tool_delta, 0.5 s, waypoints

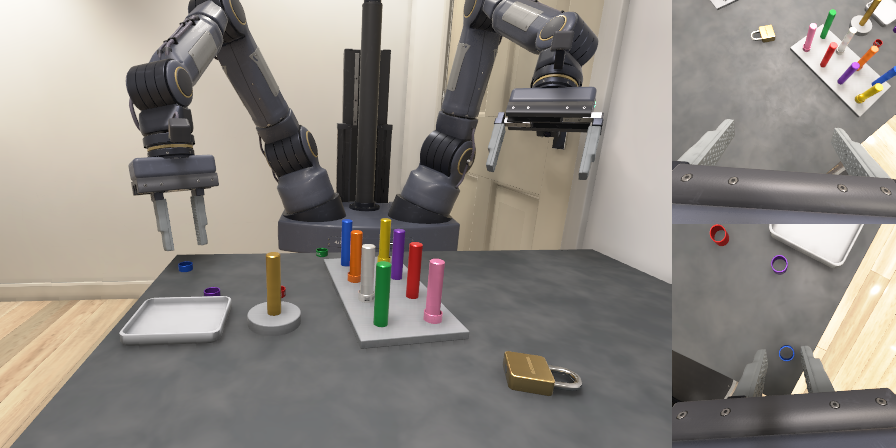R -220 178 554, 15 97 -19, -80 1 -60, 37. L 289 60 567, -33 82 -48, -82 0 57, 110. Camera 226, 1 26 97, 100 -2 0

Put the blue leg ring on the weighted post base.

R494503519499500500500 L500500500
